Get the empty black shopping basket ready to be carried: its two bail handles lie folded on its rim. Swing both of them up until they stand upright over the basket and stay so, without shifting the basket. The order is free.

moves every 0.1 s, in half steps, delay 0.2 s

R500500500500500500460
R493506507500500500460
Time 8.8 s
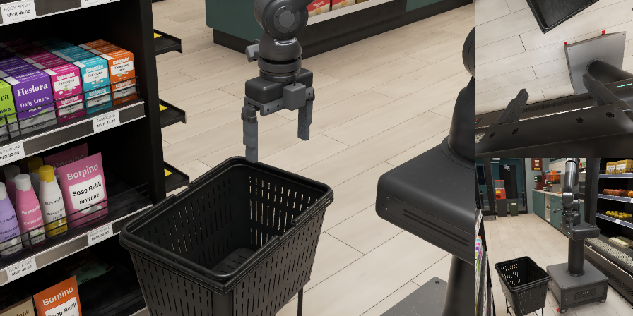C528 R519627498500600500576500565110e584493509

R480514517500498500460
R464526530500496500500
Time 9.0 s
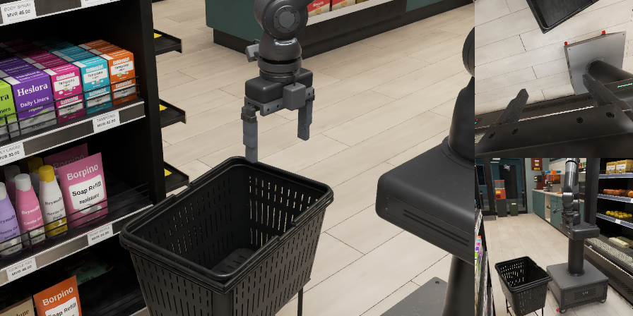C528 R519627498500600500576500565110e584493509

R451538541500496500500
R439548549500496500460
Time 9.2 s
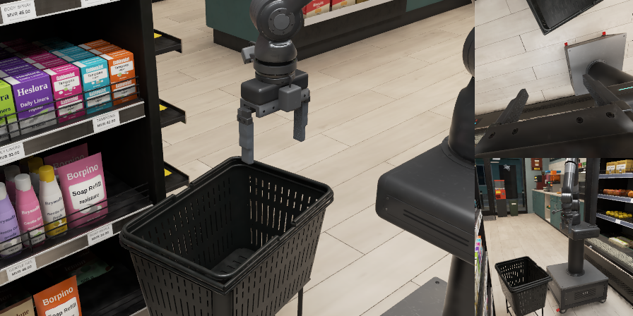C528 R517629500500600500575500566109e582493509

R434554554500494500460
R432558556500494500460
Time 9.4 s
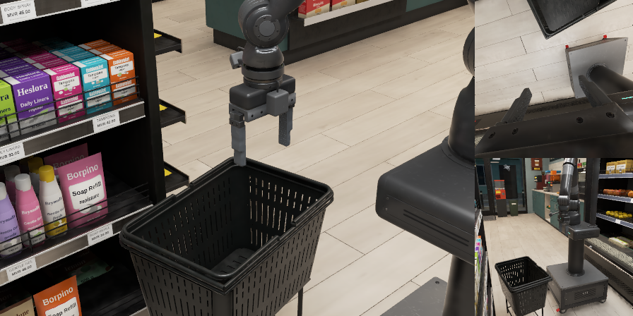C528 R511633504500600500574500567091e576496510

R432560556500494502460
R434564554500494502460
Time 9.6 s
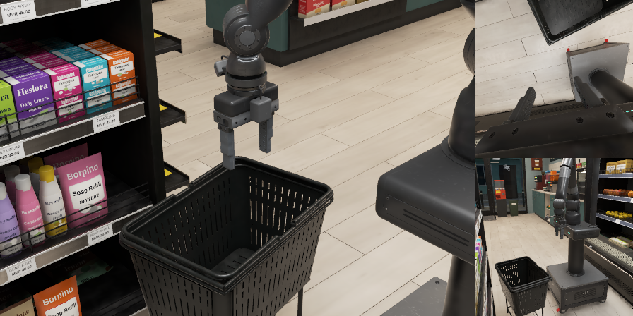C528 R504639510500600500573500569073e568499512

R436564555500494502468
R437566553502494500500
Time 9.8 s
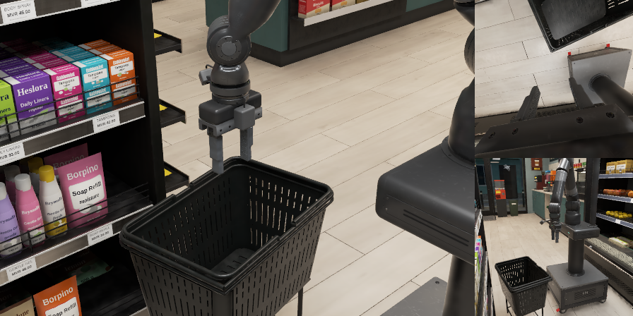C528 R498645515500600500571500570055e559504514

R439568551502494500500
R440572547500494500500
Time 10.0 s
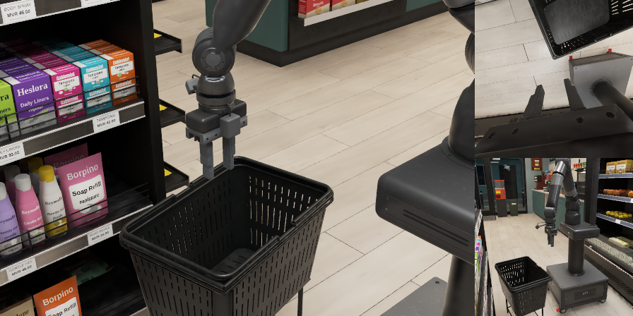C528 R491651521500600500570500571037e551510517

R441574550500494502500
R444576546500494502500
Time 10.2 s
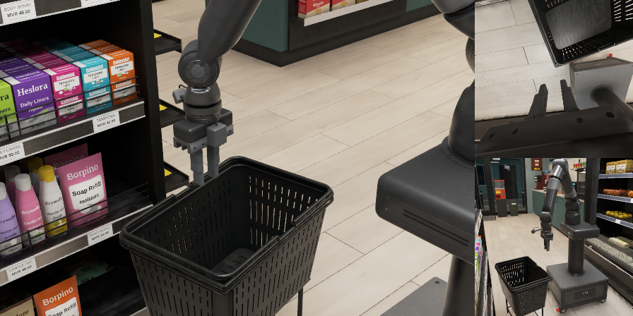C528 R485659526500600500568499573027e544516520

R446580544500494502500
R449582541500494500500
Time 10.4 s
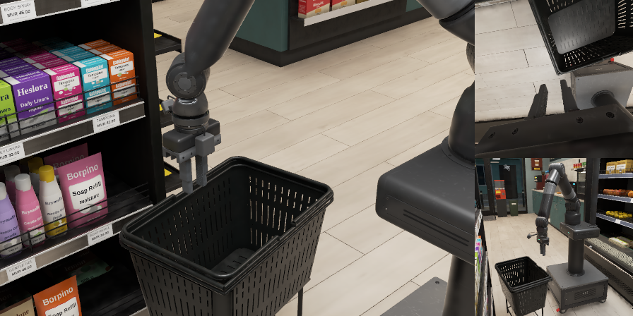C528 R479666531500600500567500574027e537523524

R451586539502494500500
R459590535502494502500
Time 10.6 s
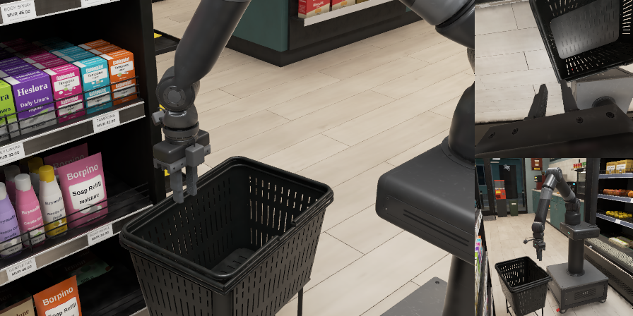C528 R474674535500600500565500576027e532531527

R463594531500494502500
R471590525500494502500
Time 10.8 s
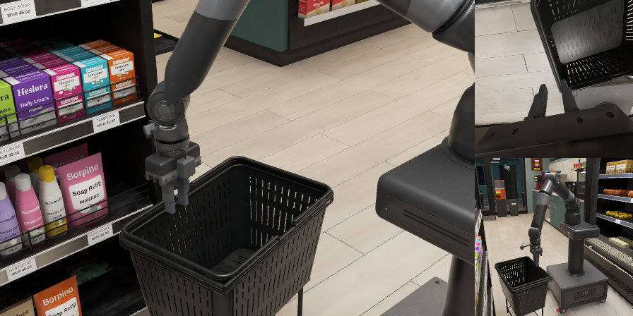C528 R469683539501600500564499577027e526540530

R480584517500494500500
R488566508
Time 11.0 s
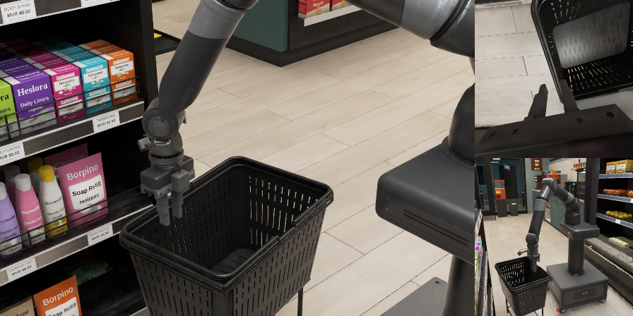C528 R466693542500600500562500578027e522549533

R495548503
R498526502500498502500
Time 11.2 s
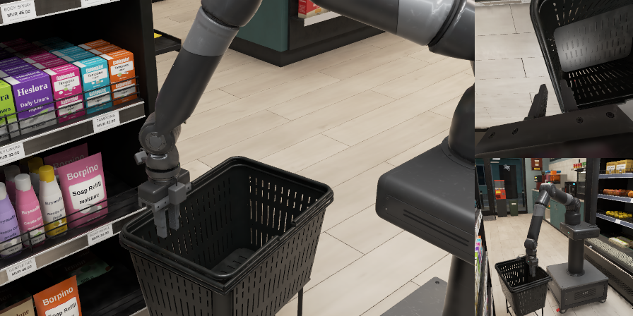C528 R464701543501600500560500580027e519557535

hold
R500502500
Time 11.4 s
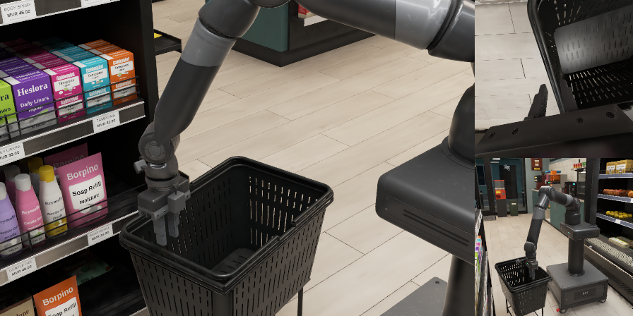C528 R463705544500600500560500580027e517562535

hold
hold
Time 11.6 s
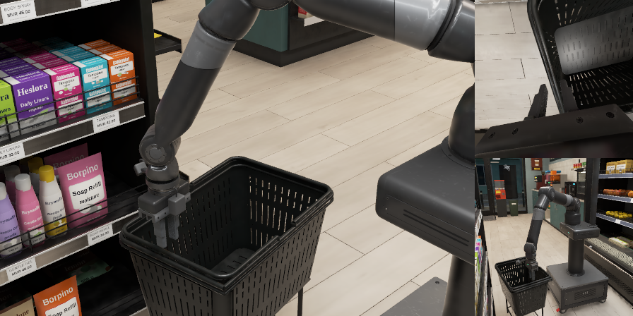C528 R463706544500600500560500580027e517563536

R502522500
R502544500502502500500
R502552500
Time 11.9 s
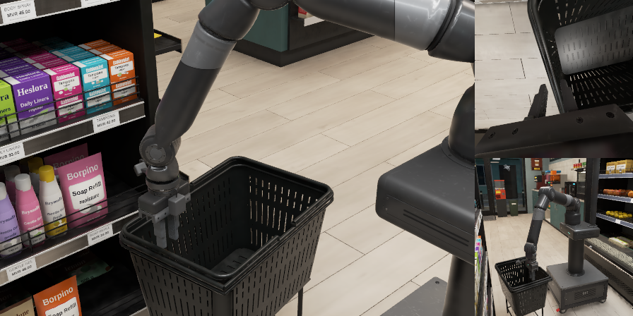C528 R463706544500600500560500580027e517563535

R498538500502500500482
R500522502
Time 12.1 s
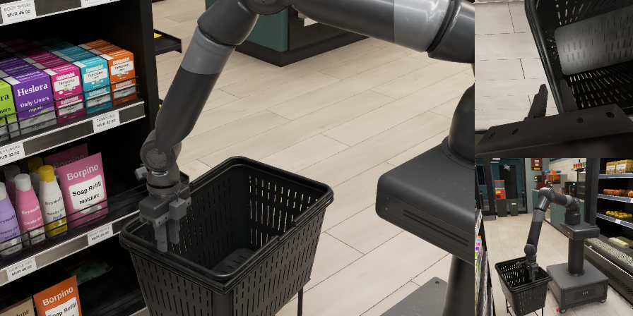C528 R464710544500600500560500580027e516566535

R500510500500500500500
hold
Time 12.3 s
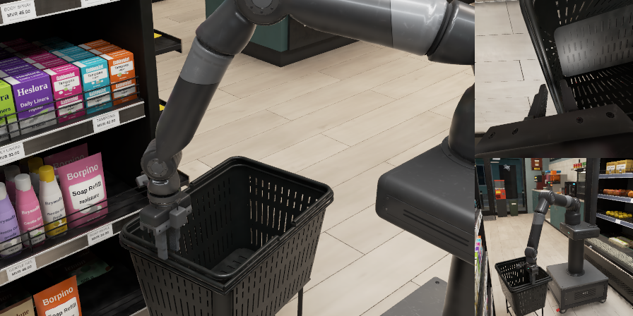C528 R464715544500600501560500580027e515570535

hold
hold
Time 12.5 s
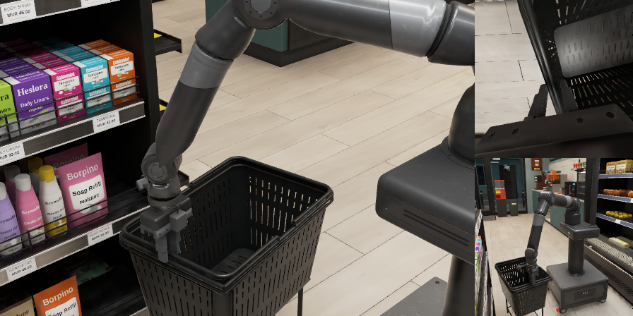C528 R463716544500600501560500580025e515571535

hold
hold
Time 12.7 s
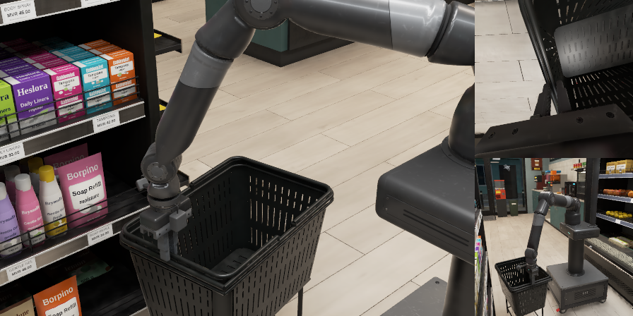C528 R463716544500600501560500580011e515571535

hold
R500490500
R500476500
R502454502
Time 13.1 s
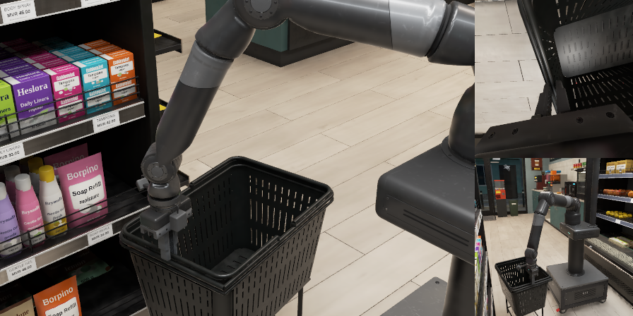C528 R463716544500600501560500580011e515571535

R505436505
R510420512
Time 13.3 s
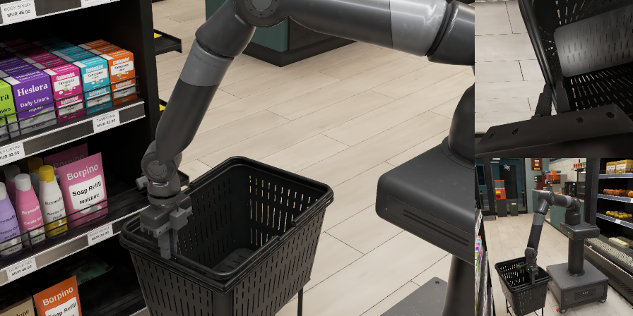C528 R464714544500600501560500580011e515569535

R516410522
R524404533
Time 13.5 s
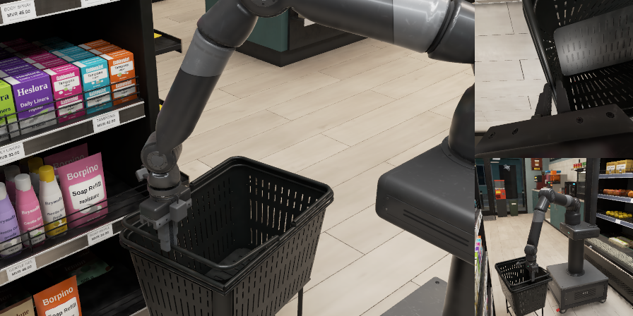C528 R464708544500600501560500580011e516564535

R532402543
R540408555
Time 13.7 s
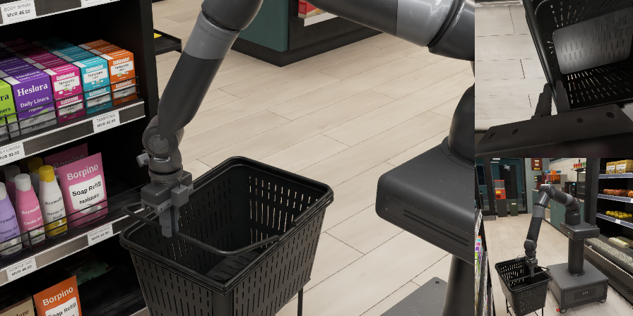C528 R465699546500600501560500580011e519556536

R546414564
R553426572
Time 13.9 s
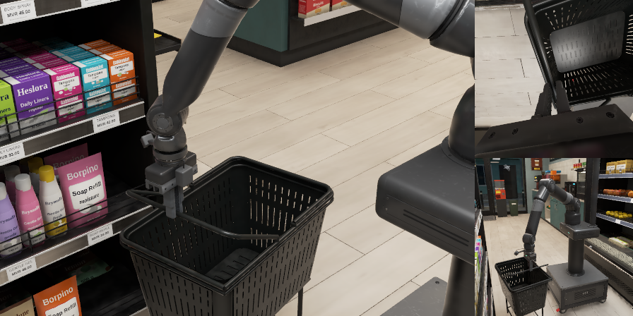C528 R468689550500600501560500580011e524548538

R558438579
R563452584
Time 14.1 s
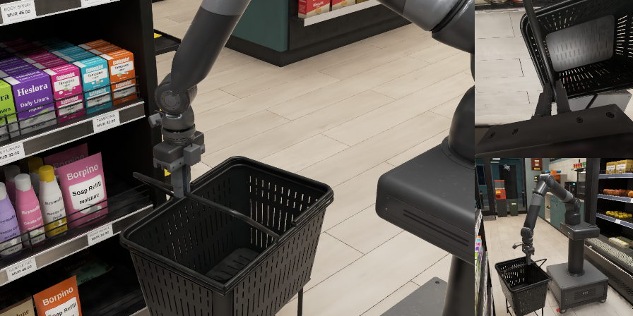C528 R473681556499600501560500580011e529540542

R566462588
R561478581
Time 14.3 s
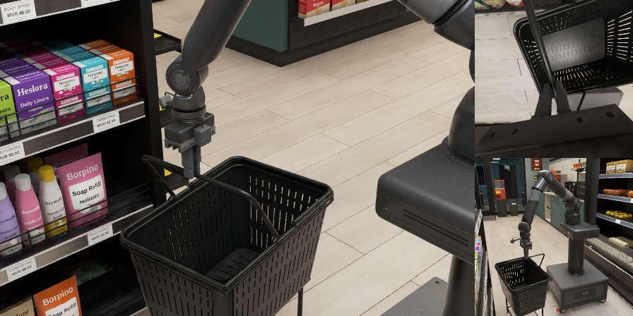C528 R478674563499600500560500580011e535534546

R553490572
R541498553
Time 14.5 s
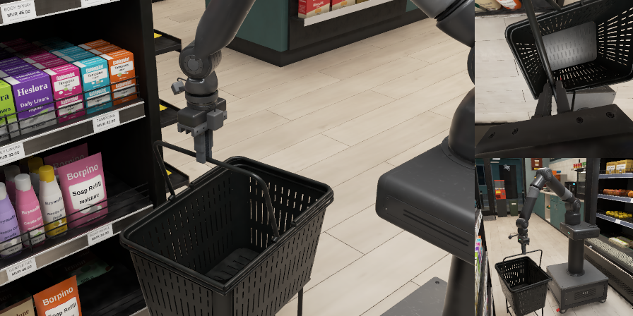C528 R485670572499600500560500580011e540529551

R529500540500500498516
R516502523
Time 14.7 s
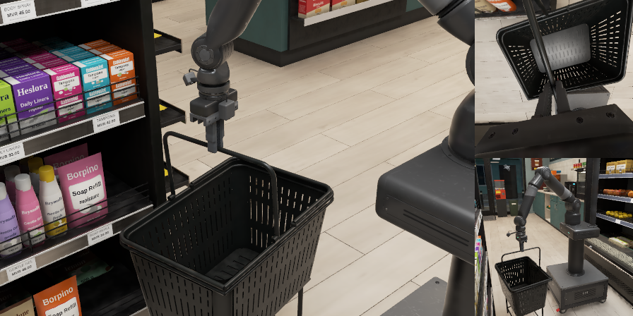C528 R491668579500600500560500580011e544528555

R510502512
R503500505
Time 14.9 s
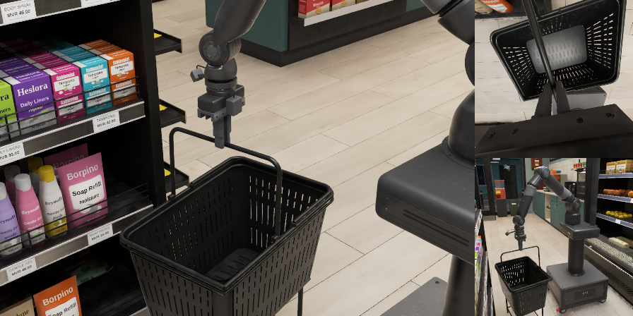C528 R494668584500600500560500580011e545527558

hold
hold
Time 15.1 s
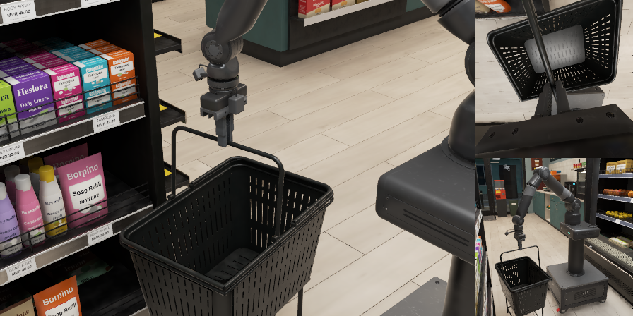C528 R495669585500600500560499580011e546528559

hold
hold
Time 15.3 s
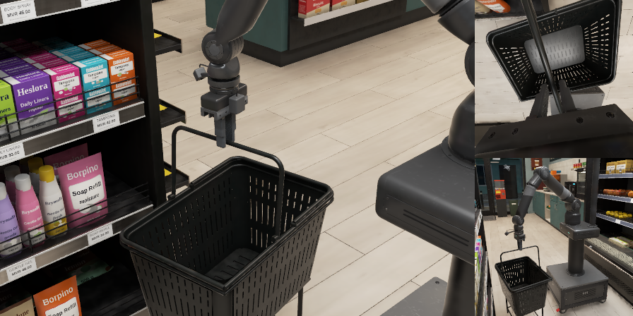C528 R495669585500600501560499580027e546528559

hold
R503482505
R508466512
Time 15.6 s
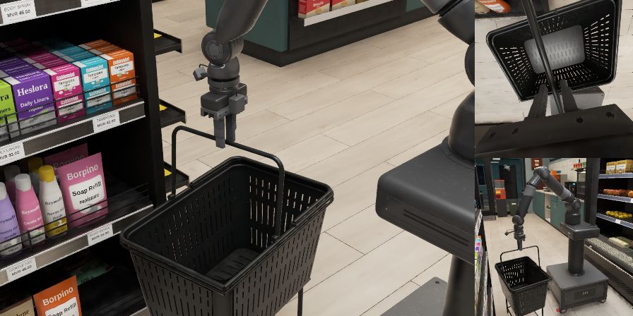C528 R495669585500600501560499580027e546528559

R524458531
R539466551
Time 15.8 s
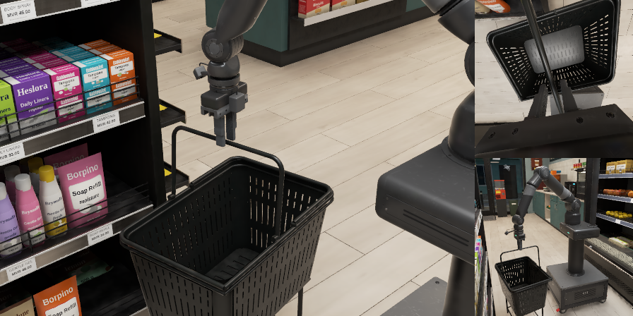C528 R495666586500600501560499580027e546527559

R553484572
R556504578500500502500
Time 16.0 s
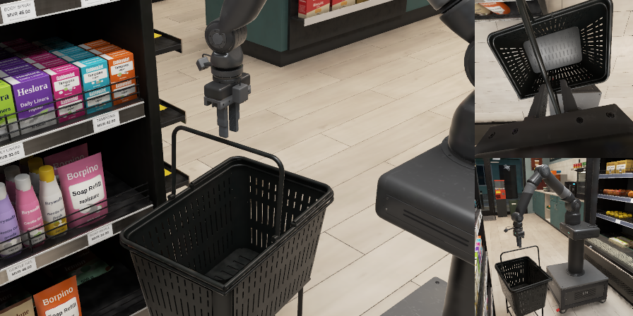C528 R498663589500600501560499580027e549524559

R559524581
R558534579
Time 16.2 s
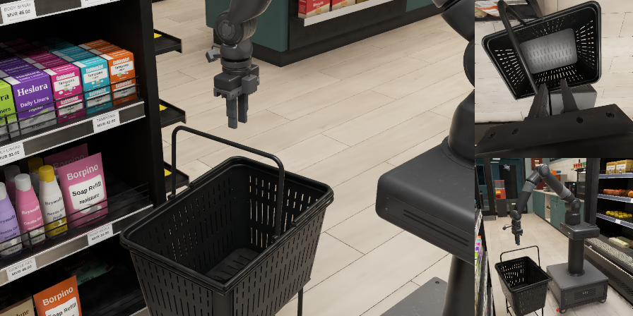C528 R503661597500600501560499580027e553523562

R556544576
R555552574
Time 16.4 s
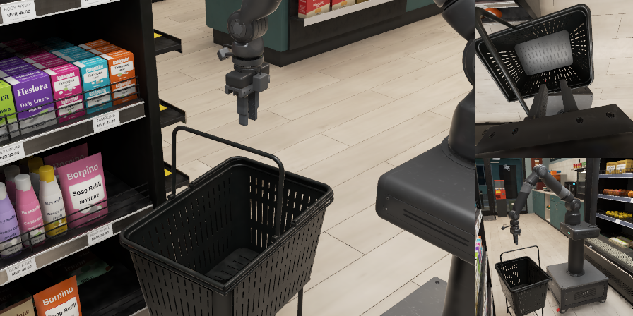C528 R509664605499600500560500580027e557524568

R552560569
R548564567500500500500
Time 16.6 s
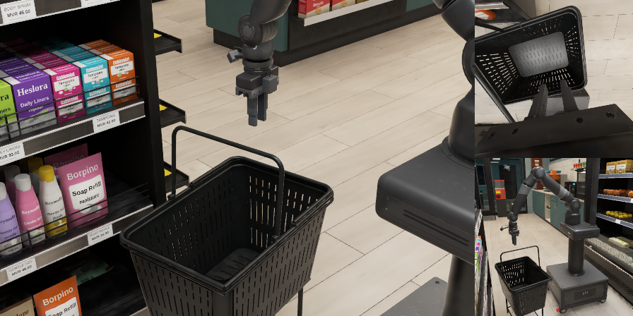C528 R515669612500600500560500580027e559527574

R545572560
R542578557
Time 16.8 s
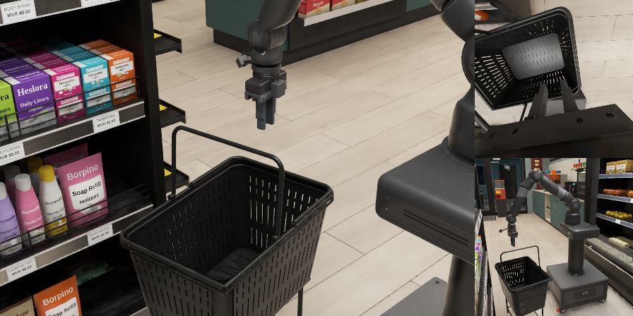C528 R520675619500600500560500580027e560531580

R537584548
R531588541
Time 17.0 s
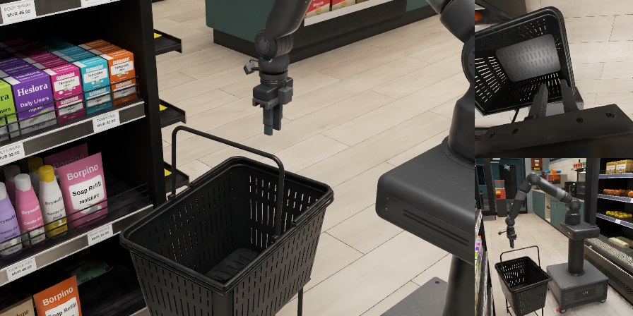C528 R525682625500600500560500580027e562537586

R521586529
R515578519
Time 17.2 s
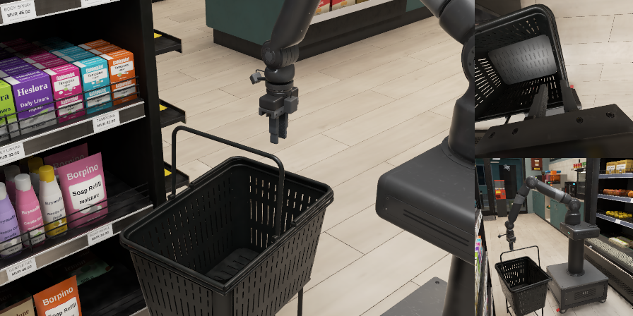C528 R528691630500600500560500580027e562544591

R506558509
R503538505
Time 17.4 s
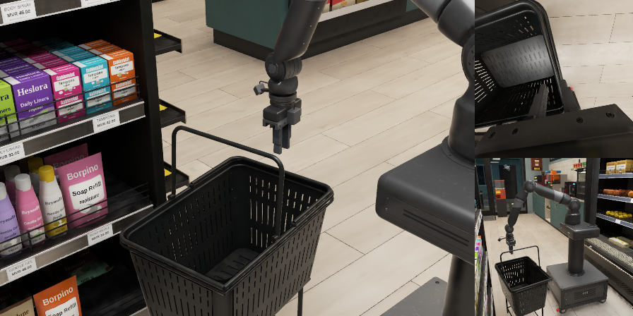C528 R530700633500600500560500580027e562552595

R500518502
hold
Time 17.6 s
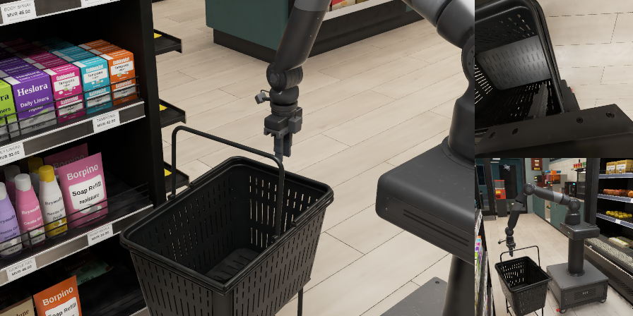C528 R531705633500600500560500580027e561557598

hold
hold
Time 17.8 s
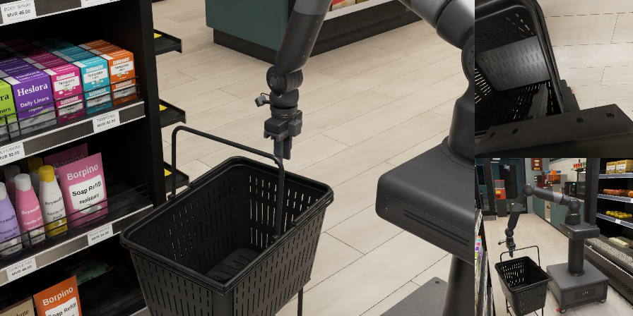C528 R531707634500600500560500580027e561559598

R500518498
R500536498
R501546496
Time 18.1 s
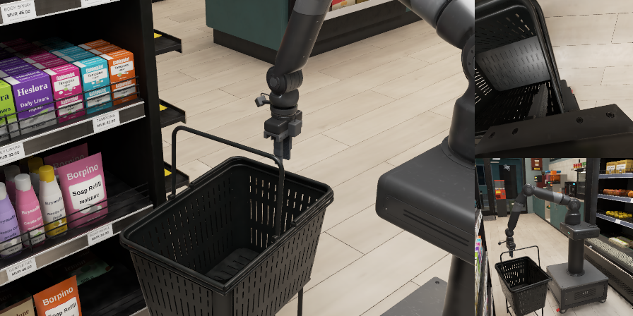C528 R531707634499600500560500580027e561559598

R498536500
R500522500
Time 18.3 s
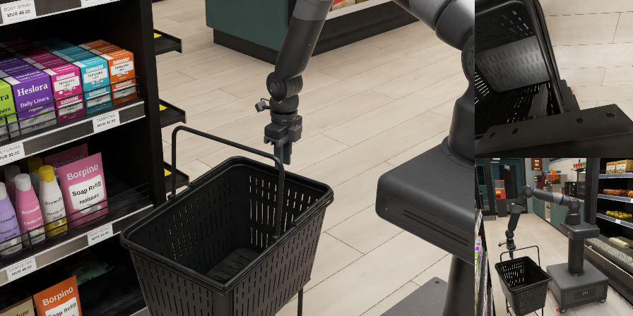C528 R531711633500600500560500580027e560562599

hold
R500500500500500500500
